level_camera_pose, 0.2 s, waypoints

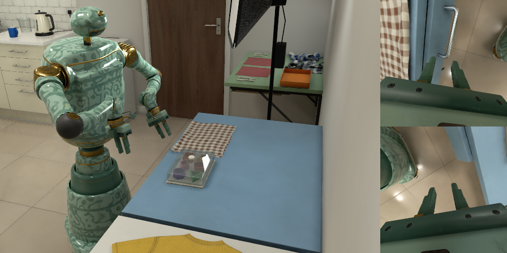R -306 781 1418, 19 97 -14, 81 -24 -54, 34. L -144 860 1726, 43 86 -28, -80 51 31, 34. Base. Camera 1638, -1 43 90, 100 2 0
R424695605519597486581476446034 L464715681543586472420551531034 B500500500

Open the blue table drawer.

L463718680549580467423558527034
